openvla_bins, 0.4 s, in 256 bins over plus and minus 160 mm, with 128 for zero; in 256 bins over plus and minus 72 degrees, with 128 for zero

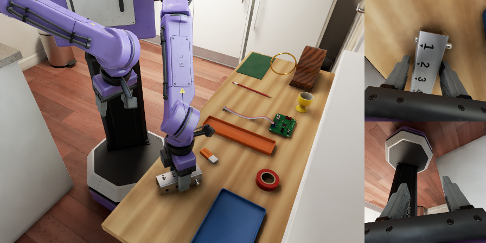R -186 -46 722, -25 50 83, -75 44 -49, 62. L -8 151 725, -2 74 68, 39 63 -68, 55. Camera 631, 1 -73 -68

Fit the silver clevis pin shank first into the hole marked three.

129 129 128 128 130 130 168 128 125 125 128 128 128 152
